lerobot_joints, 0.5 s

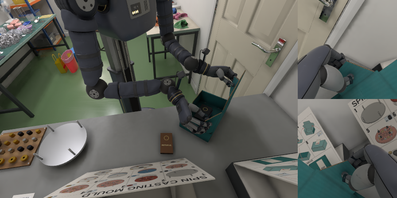R joints 1 14 -39 100 -59 -62 157, 542 -132 165, 89 31 -34, 33 -94 0, 2, tips 15 40 121, 21 56 123, 4 59 124, -13 71 122, -28 59 109. L joints -3 12 -32 101 -60 -54 153, 544 143 165, 88 -34 -34, -36 -93 0, 4, tips 15 -37 122, 21 -55 123, 4 -58 124, -12 -72 121, -28 -58 110. Torso joints 850. Base. Camera 601 -492 634, -49 50 -71, 77 64 -9
{"right_j1.pos": 0.9, "right_j2.pos": 14.3, "right_j3.pos": -39.4, "right_j4.pos": 100.3, "right_j5.pos": -59.5, "right_j6.pos": -61.6, "right_j7.pos": 156.9, "right_grip.pos": 2, "right_thumb_x.pos": 15.3, "right_thumb_y.pos": 39.8, "right_thumb_z.pos": 121.4, "right_index_x.pos": 20.9, "right_index_y.pos": 55.5, "right_index_z.pos": 123.3, "right_middle_x.pos": 3.6, "right_middle_y.pos": 58.7, "right_middle_z.pos": 123.8, "right_ring_x.pos": -12.5, "right_ring_y.pos": 70.5, "right_ring_z.pos": 121.6, "right_little_x.pos": -27.8, "right_little_y.pos": 58.6, "right_little_z.pos": 109.5, "left_j1.pos": -2.9, "left_j2.pos": 12.0, "left_j3.pos": -32.2, "left_j4.pos": 101.4, "left_j5.pos": -59.6, "left_j6.pos": -53.9, "left_j7.pos": 152.6, "left_grip.pos": 4, "left_thumb_x.pos": 15.5, "left_thumb_y.pos": -37.2, "left_thumb_z.pos": 122.1, "left_index_x.pos": 21.0, "left_index_y.pos": -54.7, "left_index_z.pos": 122.9, "left_middle_x.pos": 3.9, "left_middle_y.pos": -57.6, "left_middle_z.pos": 123.7, "left_ring_x.pos": -12.2, "left_ring_y.pos": -72.0, "left_ring_z.pos": 121.2, "left_little_x.pos": -27.7, "left_little_y.pos": -58.1, "left_little_z.pos": 109.5, "t1.pos": 849.8, "forward.pos": 0.0, "left.pos": 0.0, "turn_left.pos": 0.0}

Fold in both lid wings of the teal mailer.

{"right_j1.pos": 0.7, "right_j2.pos": 10.8, "right_j3.pos": -41.2, "right_j4.pos": 99.6, "right_j5.pos": -62.9, "right_j6.pos": -66.5, "right_j7.pos": 157.4, "right_grip.pos": 0, "right_thumb_x.pos": 17.4, "right_thumb_y.pos": 47.8, "right_thumb_z.pos": 119.4, "right_index_x.pos": 20.0, "right_index_y.pos": 49.5, "right_index_z.pos": 121.3, "right_middle_x.pos": 4.6, "right_middle_y.pos": 52.4, "right_middle_z.pos": 122.2, "right_ring_x.pos": -12.5, "right_ring_y.pos": 67.5, "right_ring_z.pos": 120.5, "right_little_x.pos": -27.8, "right_little_y.pos": 56.8, "right_little_z.pos": 109.5, "left_j1.pos": -3.8, "left_j2.pos": 8.2, "left_j3.pos": -33.4, "left_j4.pos": 101.0, "left_j5.pos": -64.0, "left_j6.pos": -57.7, "left_j7.pos": 153.2, "left_grip.pos": 0, "left_thumb_x.pos": 16.4, "left_thumb_y.pos": -47.6, "left_thumb_z.pos": 118.8, "left_index_x.pos": 20.3, "left_index_y.pos": -48.0, "left_index_z.pos": 121.4, "left_middle_x.pos": 4.5, "left_middle_y.pos": -51.8, "left_middle_z.pos": 121.7, "left_ring_x.pos": -12.2, "left_ring_y.pos": -68.6, "left_ring_z.pos": 121.2, "left_little_x.pos": -26.9, "left_little_y.pos": -54.6, "left_little_z.pos": 108.6, "t1.pos": 848.8, "forward.pos": 0.0, "left.pos": 0.0, "turn_left.pos": 0.0}
